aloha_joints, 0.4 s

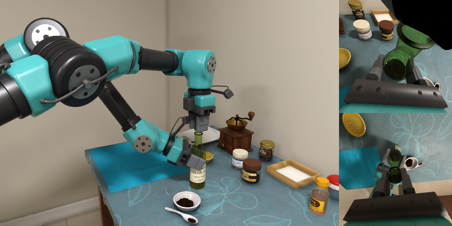R joints -22 72 35 -19 82 -154, 815 -3 214, 0 -1 -100, 1 -100 1, 27. L joints -13 62 90 -18 -28 -10, 821 -5 97, 76 -50 -42, -55 -84 1, 51. Camera 372 -608 481, 47 83 -29, 87 -49 0
[-0.231, 1.089, 1.568, -0.306, -0.492, -0.175, 0.54, -0.379, 1.252, 0.610, -0.336, 1.431, -2.695, 0.29]

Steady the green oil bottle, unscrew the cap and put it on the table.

[-0.229, 1.092, 1.566, -0.305, -0.494, -0.178, 0.44, -0.365, 1.219, 0.601, -0.336, 1.467, -2.721, 0.00]
